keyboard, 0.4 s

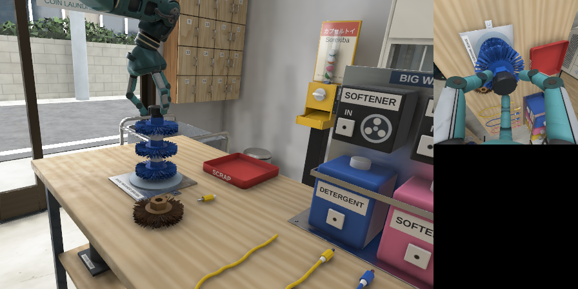R -148 151 774, 24 97 2, 97 -24 8, 54, tips 0 -35 153, 31 18 153, -31 18 153. Base. Camera 366, 2 30 95, 100 -7 0

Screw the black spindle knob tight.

> r1 s1 q50 x1
